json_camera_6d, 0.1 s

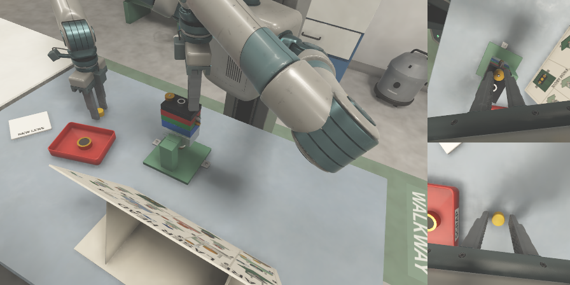R -381 -107 911, -9 68 73, 19 -71 68, 44. L -50 -100 670, -10 68 73, 14 74 -66, 22. Camera 1495, 9 -68 -73
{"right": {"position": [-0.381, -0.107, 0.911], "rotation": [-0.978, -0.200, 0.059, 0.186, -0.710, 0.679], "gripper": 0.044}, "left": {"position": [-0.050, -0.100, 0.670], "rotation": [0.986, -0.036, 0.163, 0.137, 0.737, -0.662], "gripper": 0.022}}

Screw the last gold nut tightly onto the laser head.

{"right": {"position": [-0.381, -0.106, 0.911], "rotation": [-0.978, -0.200, 0.059, 0.186, -0.710, 0.679], "gripper": 0.044}, "left": {"position": [-0.050, -0.100, 0.670], "rotation": [0.995, 0.032, 0.099, 0.043, 0.737, -0.675], "gripper": 0.000}}
